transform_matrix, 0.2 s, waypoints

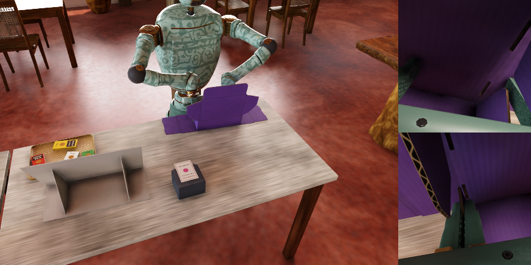R 446 -119 48, 46 -6 -89, 15 99 1, 3. L 468 85 17, 31 -2 -95, 8 100 0, 109. Base. Camera 1662 -607 1020, -71 30 -63, 38 92 1
right matrix: -0.877 0.150 0.457 0.446 0.137 0.989 -0.062 -0.119 -0.461 0.008 -0.888 0.048; gripper: 0.003
left matrix: -0.949 0.083 0.305 0.468 0.080 0.997 -0.023 0.085 -0.306 0.002 -0.952 0.017; gripper: 0.109
base: 0.000 0.000 0.000

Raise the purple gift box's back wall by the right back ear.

right matrix: -0.885 0.151 0.441 0.444 0.142 0.988 -0.053 -0.120 -0.444 0.016 -0.896 0.041; gripper: 0.005
left matrix: -0.948 0.069 0.312 0.470 0.068 0.998 -0.013 0.086 -0.312 0.009 -0.950 0.013; gripper: 0.110
base: 0.000 0.000 0.001
